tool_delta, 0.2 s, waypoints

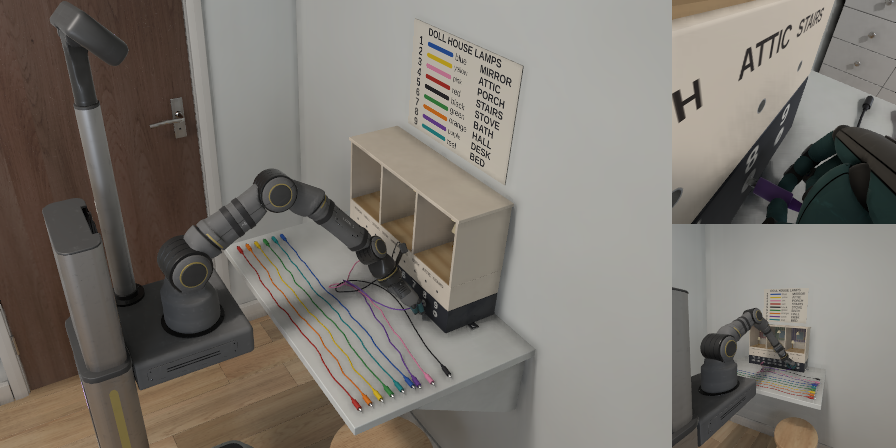R 214 1166 1411, 32 87 37, 50 18 -85, 1, tips 15 30 90, 16 48 91, 5 38 53. Base. Camera 1189, 0 54 84, 100 0 0

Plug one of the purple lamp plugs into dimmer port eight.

R505497502498501503499t502515492i503485490m500499500 B500500500
